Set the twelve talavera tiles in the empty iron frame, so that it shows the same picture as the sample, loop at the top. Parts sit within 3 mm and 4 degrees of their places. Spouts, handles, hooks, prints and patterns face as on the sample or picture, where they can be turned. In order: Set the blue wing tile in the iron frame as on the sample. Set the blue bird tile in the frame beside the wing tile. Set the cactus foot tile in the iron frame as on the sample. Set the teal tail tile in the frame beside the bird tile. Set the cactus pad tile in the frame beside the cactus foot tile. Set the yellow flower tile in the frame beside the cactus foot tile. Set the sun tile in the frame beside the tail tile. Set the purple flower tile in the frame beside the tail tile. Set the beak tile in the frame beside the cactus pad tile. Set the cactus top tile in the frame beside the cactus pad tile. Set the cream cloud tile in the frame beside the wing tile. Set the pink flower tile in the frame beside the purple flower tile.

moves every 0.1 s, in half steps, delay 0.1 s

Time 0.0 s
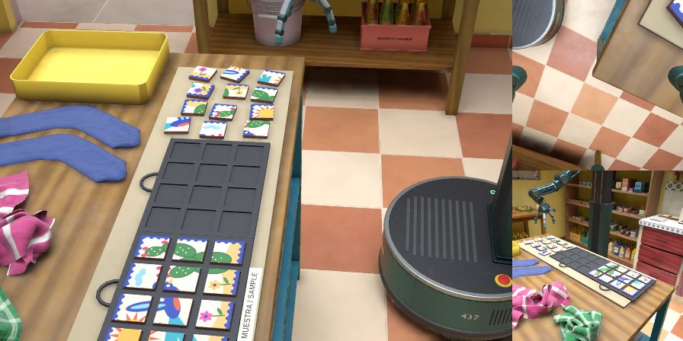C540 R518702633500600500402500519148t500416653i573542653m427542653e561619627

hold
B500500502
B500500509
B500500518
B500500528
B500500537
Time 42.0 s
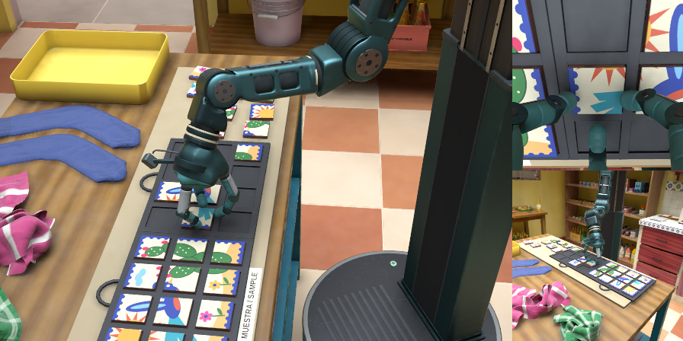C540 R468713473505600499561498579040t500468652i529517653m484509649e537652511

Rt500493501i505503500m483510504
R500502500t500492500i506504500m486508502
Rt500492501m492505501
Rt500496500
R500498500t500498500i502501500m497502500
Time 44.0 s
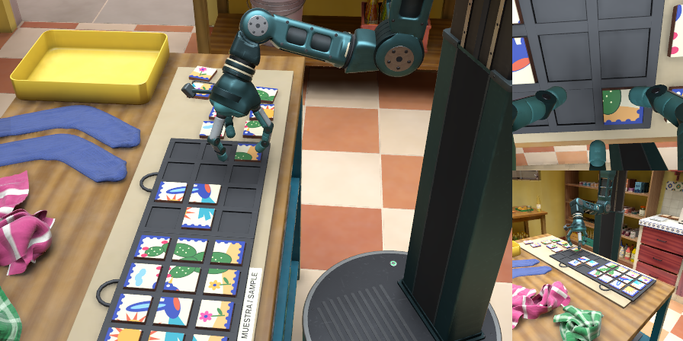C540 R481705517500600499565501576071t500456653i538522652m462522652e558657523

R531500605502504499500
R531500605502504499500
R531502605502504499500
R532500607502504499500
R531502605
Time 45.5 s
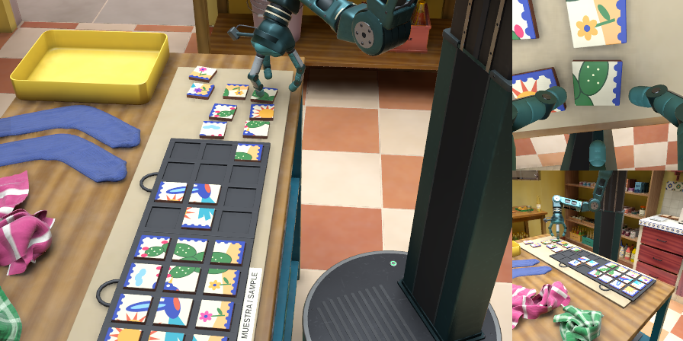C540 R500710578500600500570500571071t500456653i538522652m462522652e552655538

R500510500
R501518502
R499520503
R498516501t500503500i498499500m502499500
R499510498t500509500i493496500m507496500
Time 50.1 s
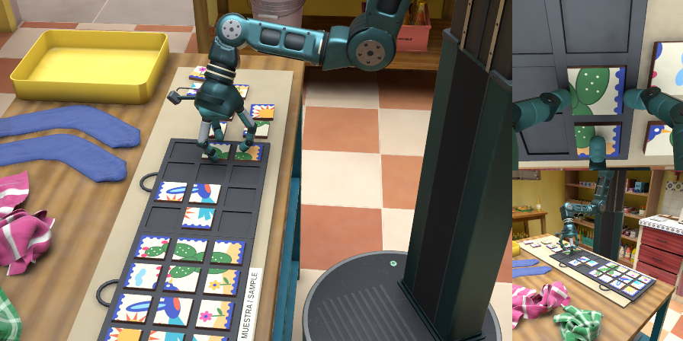C540 R474713524506600500561496579061t500460652i534520652m467519652e546655525

Rt500498500i503502500m496502500
R500494500501500506500t500498500
R501486502501500513500
R503476505501500511500
R504472514
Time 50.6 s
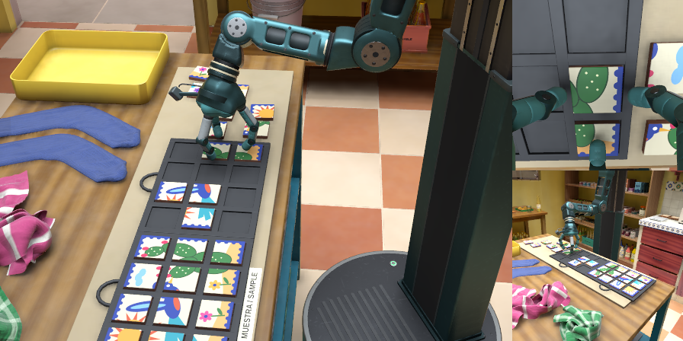C540 R474711524501600500561499579069t500457652i537521652m463521652e548656525

R505472531
R507478549
R509486573
R513496591500502500500
R518500600
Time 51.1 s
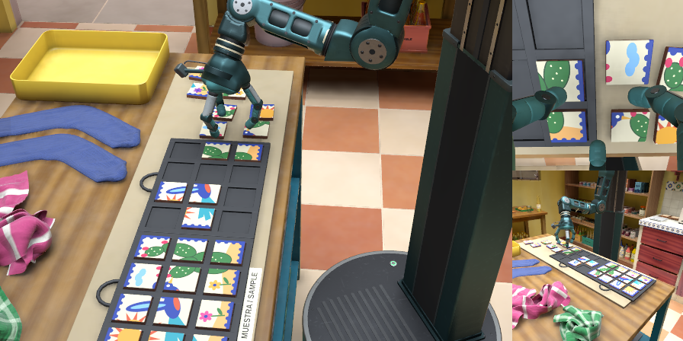C540 R476706537500600500561500579070t500457652i537521652m463521652e548656527

R519500603
R517500604
R517500603501502497500
R515504599
R513510591
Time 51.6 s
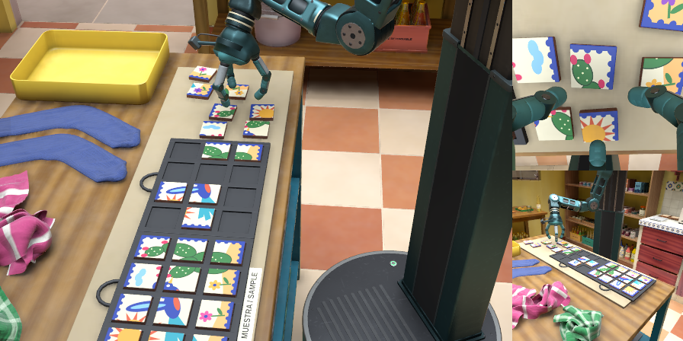C540 R481706565500600499563501578070t500457652i537521652m463521652e544654537

R513516576
R512516559
R507514539
R504510522
R502506508
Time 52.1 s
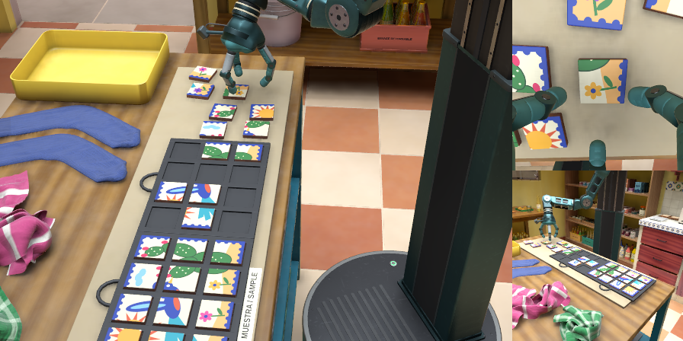C540 R483710582500600500563500578070t500457652i537521652m463521652e539650547

R499502503
hold
R500498500
hold
R500502500
R498510501
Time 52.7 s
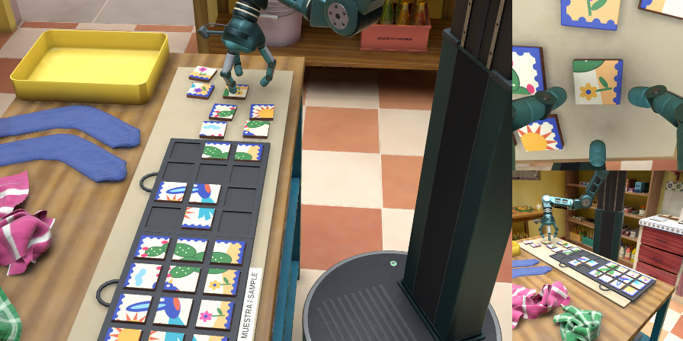C540 R483710583500600500563500578070t500457652i537521652m463521652e539650548

R498518501
R498518501
R500516500t500502500i498499500m502499500
R500510500t500508500i493496500m507496500
R500506500t500511500i490494500m510494500
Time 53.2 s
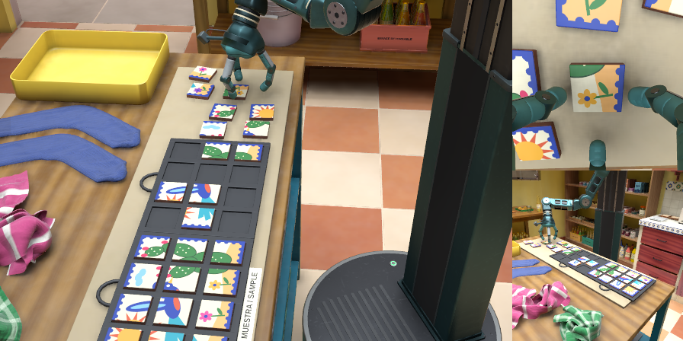C540 R483714583500600500563500578069t500457652i537521652m463521652e539649548

Rt500511500i491495500m509495500
Rt500503499i496498499m504498499
Rt500506498i491495497m507496498
Rt500508498i488493496m509495497
hold
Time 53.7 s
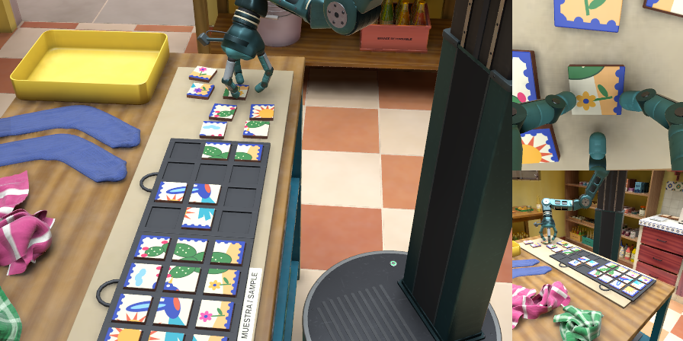C540 R483715583500600500563500578048t500467652i529517652m474515651e539649549

R500494500
R499486498
R497474499501496502500t500509497
R495466498502490504500
R490464493504482505500
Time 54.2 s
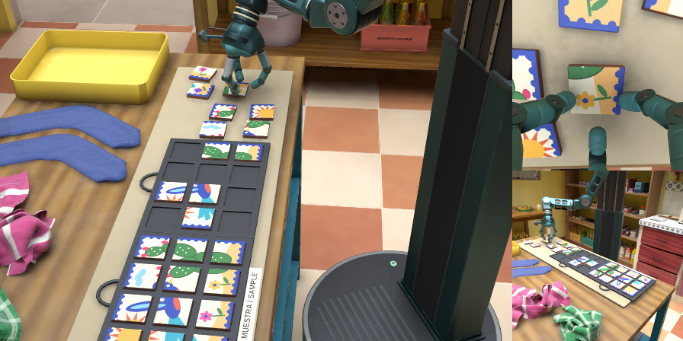C540 R483712583500600500562500579042t500466653i529516652m481511649e539649548

R482468491507472506500
R471476485510456508500
R459484477517440512500
R448488469522426514500
R443488462527418516500
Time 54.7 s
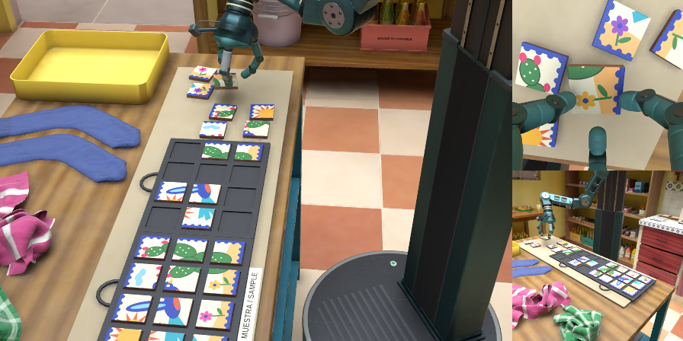C540 R476704579491599508532496595042t500467652i529517652m481511649e536649547

R439488460532414516500
R441488459534414515500
R444488460535414515500
R448488460538414511500
R458492458538414507500
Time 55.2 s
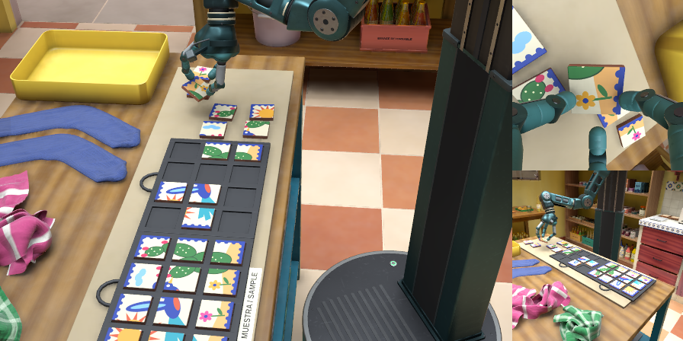C540 R460701569465592519459467585042t500467652i529517652m481511649e530648541

R469494457538414502500
R483496453536414497500
R492498449535412490500
R503502446535412486500
R513504441533414480500
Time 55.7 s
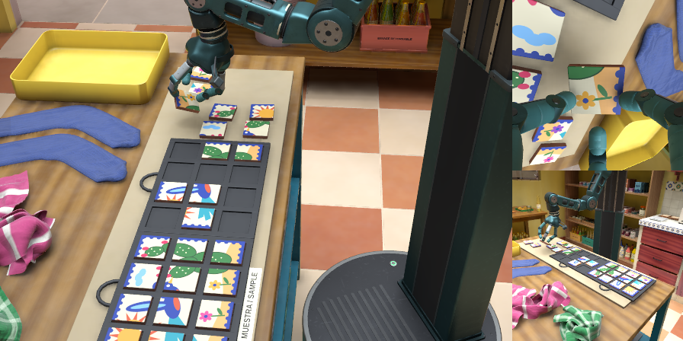C540 R452699557451586515415449514042t500467652i529517652m481511649e528649532

R522506437531414477500
R530508431528414474500
R534508427527414472500
R537508423525414473500
R538508421522410477500
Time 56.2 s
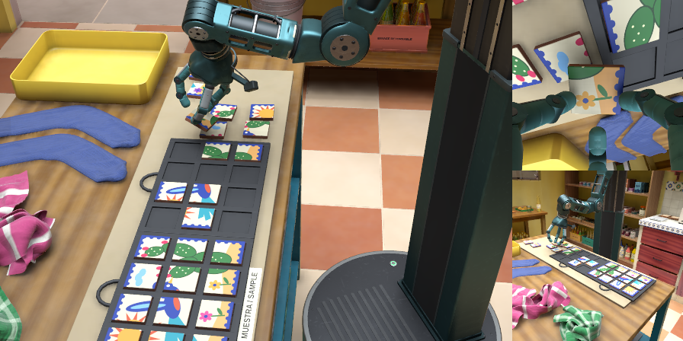C540 R459701539463593503429474434042t500467652i529517652m481511649e533652523

R541508417520410477500
R542508419518410481500
R543508421516408482500
R544508424514408483500
R542508430512410483500
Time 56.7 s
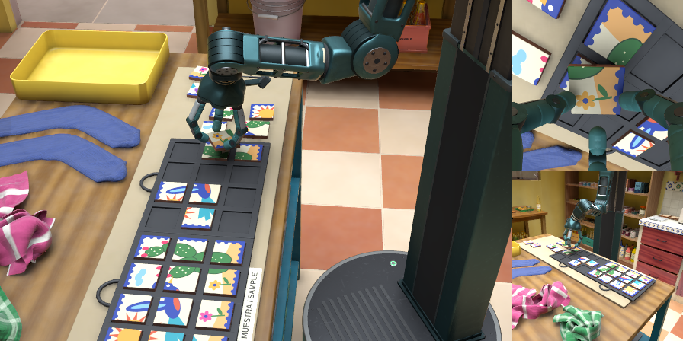C540 R470703517482598499502499400042t500467652i529517652m481511649e544655517

R541510441509416485500
R535514451507426486500
R527516463504440489500
R521518473501454493500
R514516483502468495500
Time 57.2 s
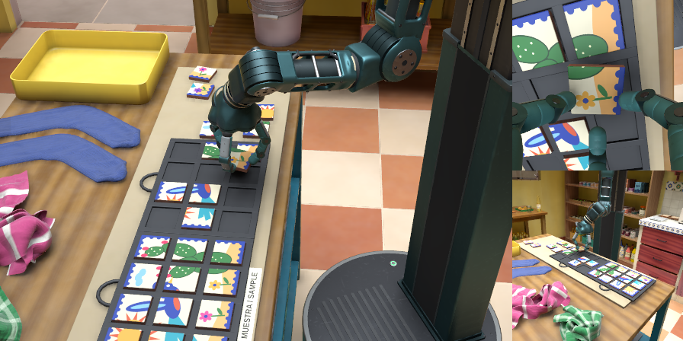C540 R481707502497600500568502427042t500467652i529517652m481511649e554657517

R508510490500480496500
R505504496499490498500
R502502499
hold
hold
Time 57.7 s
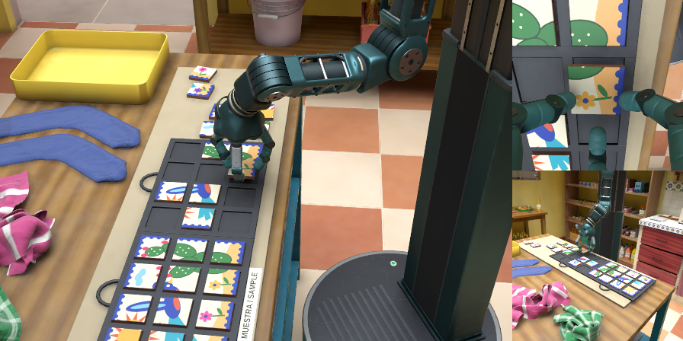C540 R483709499500600500580500440042t500467652i529517652m481511649e556657518

R502508504497498499500
R504516505496498500500
R504516505496498500500
R501514502
R500510500
